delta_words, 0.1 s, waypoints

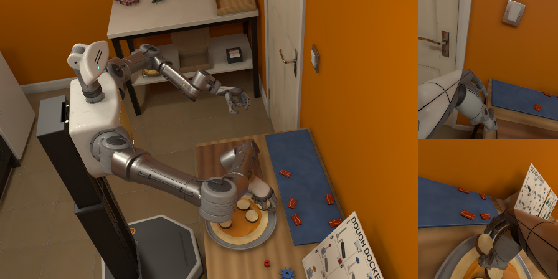R 59 1276 924, 4 100 -1, 79 -4 -61, 49, tips 13 16 134, 26 82 136, 7 81 135, -11 44 68. L 6 1196 1380, 32 64 -69, -91 0 -42, 17, tips 16 -27 123, 18 -74 124, 7 -47 80, -11 -43 71. Base. Camera 1330, -8 70 71, 99 12 0

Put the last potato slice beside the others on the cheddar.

R left 27 near 29 cw 9 tipleft 1 close 15t501506499i499497500m500498499r500500500 L right 1 down 1 tipaway 0 close 1t500500500i499500500m500500499r500500500 B500499500
